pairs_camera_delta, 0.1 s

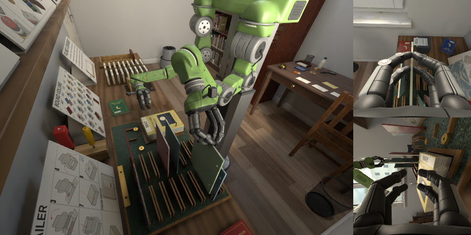R -174 -70 926, 38 72 -57, -16 66 73, 22, tips 19 -18 146, 18 20 146, -18 19 146, -18 -18 146. L 100 67 465, 28 96 -9, -92 23 -33, 0, tips 18 6 146, 18 -7 146, -18 -9 147, -18 8 147. Base. Camera 695, 5 -75 -66

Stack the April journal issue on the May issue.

R: position x=+13 y=-22 z=-28 rotation rx=-10.2 ry=-7.1 rz=+5.6 grip=-1 thumb thumb_x=+0 thumb_y=+0 thumb_z=+0 index index_x=+0 index_y=-1 index_z=+0 middle middle_x=+0 middle_y=-1 middle_z=+0 ring ring_x=+0 ring_y=+0 ring_z=+0 | L: position x=+0 y=+0 z=+0 thumb thumb_x=+0 thumb_y=-4 thumb_z=-1 index index_x=+0 index_y=+4 index_z=-2 middle middle_x=+0 middle_y=+5 middle_z=-2 ring ring_x=+0 ring_y=-5 ring_z=-2 | base forward=+0 left=+0 turn_left=+0.0
